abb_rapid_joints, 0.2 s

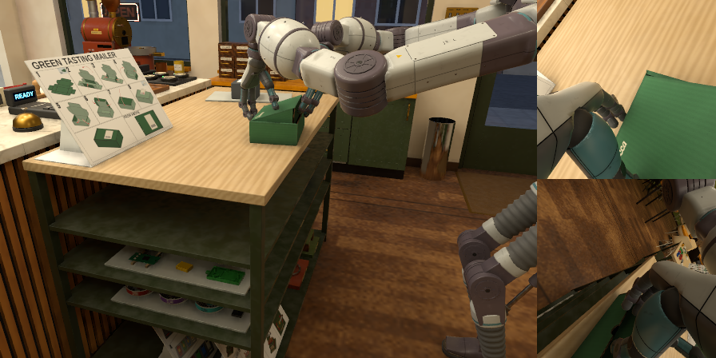R joints 98 40 -75 106 86 -59 -54, 706 3 960, 41 4 -91, -29 95 -8, 50, tips 22 23 154, 30 93 155, 6 94 154. L joints 95 19 -58 72 59 -95 16, 836 35 947, -39 20 -90, -80 42 43, 95, tips 19 1 153, 30 -116 155, 6 -115 155. Torso joints 447. Base. Camera 446 1262 1240, 27 -88 -39, -96 -29 1
T_ROB_R: MoveAbsJ [98.1,39.7,-74.8,106.4,85.8,-58.9,-53.6], vmax, fine, tool0;
T_ROB_R: g_MoveTo 50.1;
T_ROB_R: Set_thumb [22.1,22.6,153.6];
T_ROB_R: Set_index [30.1,92.7,154.9];
T_ROB_R: Set_middle [6.0,93.5,154.3];
T_ROB_L: MoveAbsJ [95.0,18.5,-58.4,72.1,59.2,-94.5,15.7], vmax, fine, tool0;
T_ROB_L: g_MoveTo 95.4;
T_ROB_L: Set_thumb [18.7,0.5,152.8];
T_ROB_L: Set_index [30.0,-115.9,154.6];
T_ROB_L: Set_middle [5.6,-114.8,154.7];
Set_torso [446.9];
Set_base [0.0,0.0,0.0];

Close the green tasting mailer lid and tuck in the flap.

T_ROB_R: MoveAbsJ [97.9,40.2,-74.7,107.6,85.5,-58.8,-52.9], vmax, fine, tool0;
T_ROB_R: g_MoveTo 50.8;
T_ROB_R: Set_thumb [20.5,21.5,153.5];
T_ROB_R: Set_middle [5.8,93.2,154.8];
T_ROB_L: MoveAbsJ [93.1,20.4,-57.7,76.2,57.8,-91.8,17.8], vmax, fine, tool0;
T_ROB_L: g_MoveTo 94.6;
T_ROB_L: Set_thumb [21.3,-0.3,153.2];
T_ROB_L: Set_index [30.0,-115.4,155.1];
T_ROB_L: Set_middle [5.6,-115.0,154.7];
